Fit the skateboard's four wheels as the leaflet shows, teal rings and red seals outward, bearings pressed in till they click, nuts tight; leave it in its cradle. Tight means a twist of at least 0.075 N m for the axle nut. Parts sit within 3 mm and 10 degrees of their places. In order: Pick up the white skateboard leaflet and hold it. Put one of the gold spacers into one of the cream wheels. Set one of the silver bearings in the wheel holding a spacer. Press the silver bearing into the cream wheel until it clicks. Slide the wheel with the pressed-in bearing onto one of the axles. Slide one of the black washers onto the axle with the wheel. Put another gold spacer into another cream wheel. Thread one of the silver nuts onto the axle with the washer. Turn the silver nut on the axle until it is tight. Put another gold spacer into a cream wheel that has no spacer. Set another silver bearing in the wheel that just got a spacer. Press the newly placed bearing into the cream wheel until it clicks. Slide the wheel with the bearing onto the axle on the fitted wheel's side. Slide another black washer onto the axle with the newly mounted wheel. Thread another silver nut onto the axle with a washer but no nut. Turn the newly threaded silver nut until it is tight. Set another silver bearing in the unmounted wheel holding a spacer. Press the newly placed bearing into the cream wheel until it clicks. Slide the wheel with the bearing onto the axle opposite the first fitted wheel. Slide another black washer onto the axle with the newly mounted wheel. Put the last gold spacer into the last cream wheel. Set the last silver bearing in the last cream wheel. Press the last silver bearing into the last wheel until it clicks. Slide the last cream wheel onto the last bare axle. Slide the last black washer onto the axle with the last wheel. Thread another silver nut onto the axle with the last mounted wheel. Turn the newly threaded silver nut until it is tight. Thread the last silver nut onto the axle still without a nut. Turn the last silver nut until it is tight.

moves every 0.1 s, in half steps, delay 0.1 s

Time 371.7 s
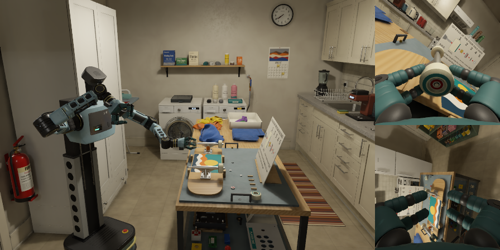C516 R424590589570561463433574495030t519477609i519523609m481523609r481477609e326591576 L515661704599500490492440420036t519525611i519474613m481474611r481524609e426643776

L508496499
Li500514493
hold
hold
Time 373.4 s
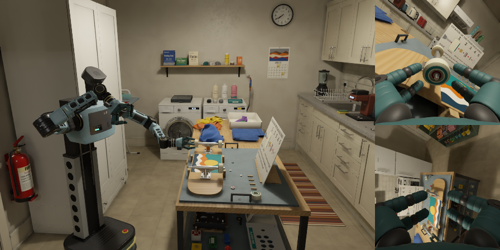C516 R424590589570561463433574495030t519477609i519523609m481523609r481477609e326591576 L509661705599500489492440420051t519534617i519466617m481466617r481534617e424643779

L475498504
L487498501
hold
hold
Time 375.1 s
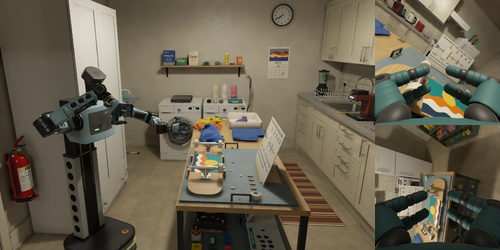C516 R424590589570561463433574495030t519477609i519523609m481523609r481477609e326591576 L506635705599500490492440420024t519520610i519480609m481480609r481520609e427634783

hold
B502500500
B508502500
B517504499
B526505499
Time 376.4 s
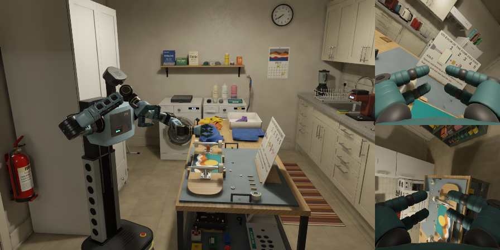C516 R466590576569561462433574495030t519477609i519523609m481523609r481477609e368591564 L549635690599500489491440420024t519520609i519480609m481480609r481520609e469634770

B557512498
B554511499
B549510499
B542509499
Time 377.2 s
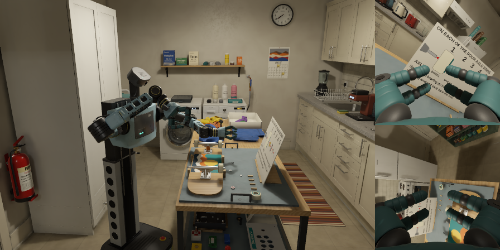C516 R499590565569561462432574496030t519477609i519523609m481523609r481477609e400591554 L582635679599500488491440421024t519520609i519480609m481480609r481520609e503634759

hold
hold
hold
hold
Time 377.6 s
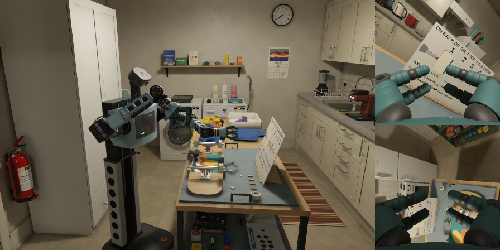C516 R498589565569561462433574496030t519477609i519523609m481523609r481477609e400591553 L582635679599500488490440421024t519520609i519480609m481480609r481520609e504634759

hold
L500500500
hold
hold
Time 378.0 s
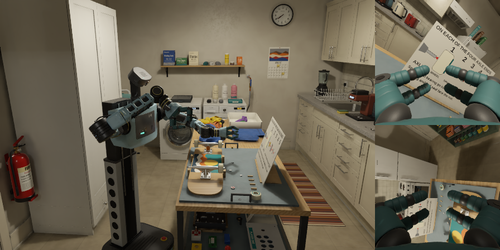C516 R499590564569561462433574496030t519477609i519523609m481523609r481477609e400591553 L582635679599500488490440421024t519520609i519480609m481480609r481520609e504634758

hold
hold
hold
Le506488499
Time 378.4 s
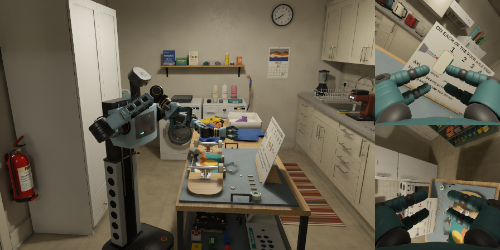C516 R499590564569561462433574496030t519477609i519523609m481523609r481477609e400591553 L582635679599500488490440421024t519520609i519480609m481480609r481520609e504634758

L497498500e513470502
Le519458501
Le519454501
Le517454500
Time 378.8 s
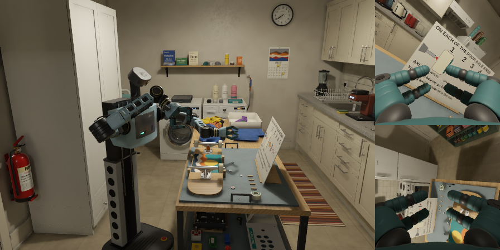C516 R499590565569561462433574496030t519477609i519523609m481523609r481477609e400591553 L582635679599500488490440421024t519520609i519480609m481480609r481520609e506631759

hold
hold
hold
hold
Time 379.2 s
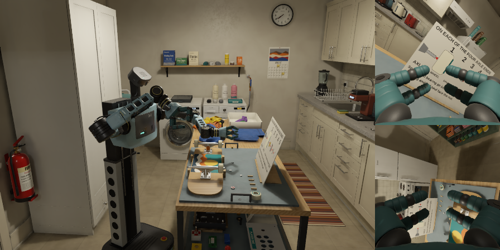C516 R499590565569561462433574496030t519477609i519523609m481523609r481477609e400591553 L582635679599500488490440421024t519520609i519480609m481480609r481520609e508625759

hold
L496508499494494508500
L494518495486486519500e515504472
L490532490477474532500
L489540485468464544500
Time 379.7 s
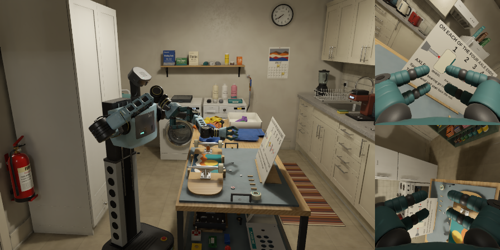C516 R499590565569561462433574496030t519477609i519523609m481523609r481477609e400591553 L582638678599508494501435424024t519520609i519480609m481480609r481520609e509625756

L487550481461454554500
L485558479457448563500
L484562478455446566500
L482564480454446568500
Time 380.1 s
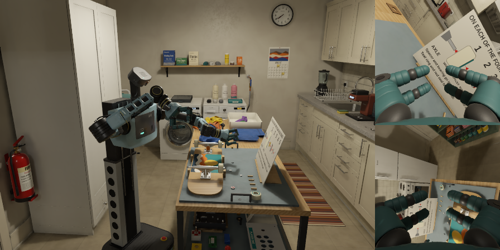C516 R499590564569561462433574496030t519477609i519523609m481523609r481477609e400591553 L580647676590540514541427446024t519520609i519480609m481480609r481520609e514630743

L482564480454446568500
L484564481454446568500
L487564481452446567500
L488564482452444567500
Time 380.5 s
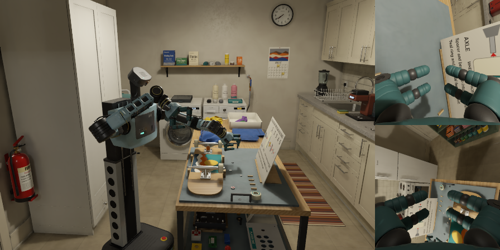C516 R499590564569561462433574496030t519477609i519523609m481523609r481477609e400591553 L577659673562575523579441483024t519520609i519480609m481480609r481520609e515633730

L487564483452444567500
L488564486452446567500
L488560486456452562500
L488554489461456554500
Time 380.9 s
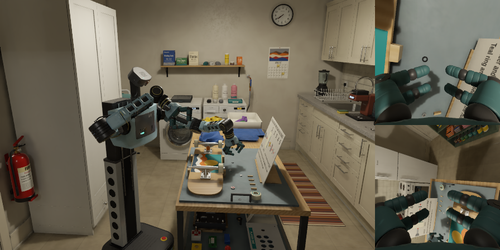C516 R499590564569561462433574496030t519477609i519523609m481523609r481477609e400591553 L575670670522596514594475522024t519520609i519480609m481480609r481520609e515634720

L491542491468466541500
L492532494476474530500
L495518496486484517500
hold
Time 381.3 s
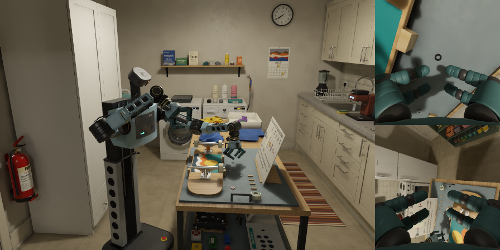C516 R499590564569561462433574496030t519477609i519523609m481523609r481477609e400591553 L573677668501600501592499540024t519520609i519480609m481480609r481520609e514634716

hold
L499498502500500500500
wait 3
L499510504t500498499i500501499m500502499r500498499
L501522508t500496497i500506497m500506496r500494497
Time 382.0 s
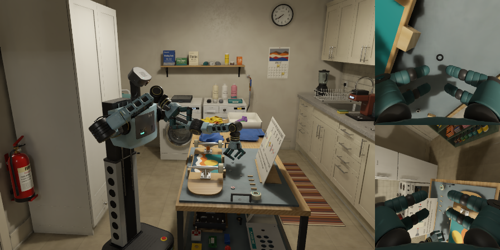C516 R499590564569561462433574496030t519477609i519523609m481523609r481477609e400591553 L573677668500600500591500541024t519520609i519480609m481480609r481520609e514634716

L503538510t500498499i500502499m500503499r500498499
L503546510t500496498i500506497m500506497r500494497
L503544507t500500501i500500501m500500501r500500501
L500534503t500497499i500504499m500504499r500495499
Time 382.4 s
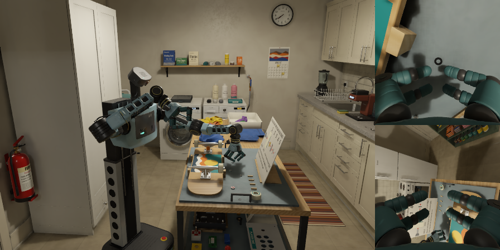C516 R499590564569561462433574496030t519477609i519523609m481523609r481477609e400591553 L574683669499600500591500541016t519516607i519484607m481485607r481516607e514636716

L499520502t500501502i500498503m500497503r500502503
Lm500498502r500502502
Lm500497502
hold
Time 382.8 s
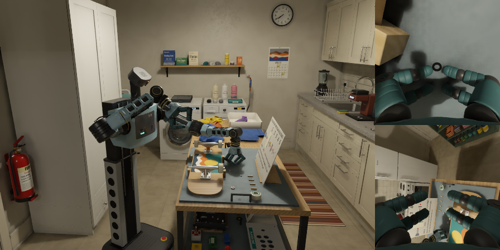C516 R498590564569561462433574496030t519477609i519523609m481523609r481477609e400591553 L574687669500600500591500541017t519516609i519484609m481484609r481516609e513637716

hold
Lt500495500i500505500m500505500r500495500
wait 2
Lt500495500i500505500m500505500r500495500
L499502502t500495500i500505500m500505500r500495500
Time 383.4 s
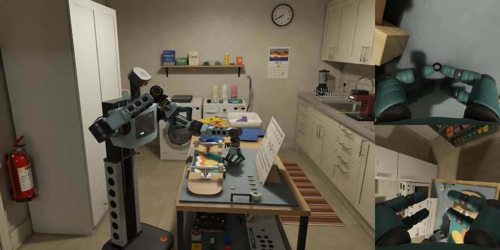C516 R499590564569561462433574496030t519477609i519523609m481523609r481477609e400591553 L574687669500600500591500541008t519512609i519488609m481488609r481512609e513637716

hold
L497502500t500501500i500501500m500505500r500495500
L496502502t500499499m500501500r500499500
Lt500497498i500503498m500502499r500498499
